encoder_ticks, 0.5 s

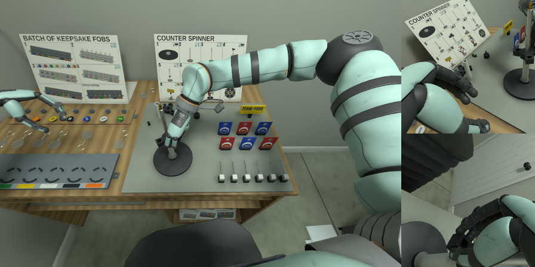R joints 97 44 -92 99 -61 61 74, 395 7 150, 14 17 -98, -75 66 0, 15, tips 13 24 104, 20 52 105, 5 52 105. L joints 34 66 -1 98 142 -106 33, 435 302 250, -32 -39 -86, -77 63 0, 31, tips 12 -17 105, 20 -61 106, 5 -61 106. Torso joints 291. Base. Head -10 48. Camera 111 -12 552, 60 -12 -79, -18 -98 2
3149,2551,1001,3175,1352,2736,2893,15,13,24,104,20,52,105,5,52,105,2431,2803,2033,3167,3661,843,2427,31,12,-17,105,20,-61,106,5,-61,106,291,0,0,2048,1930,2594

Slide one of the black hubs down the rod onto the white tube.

3149,2552,1001,3174,1352,2737,2892,14,13,24,104,20,52,105,5,52,105,2462,2741,1988,3120,3609,888,2447,32,12,-18,105,20,-61,106,5,-61,106,291,0,0,2048,1930,2594
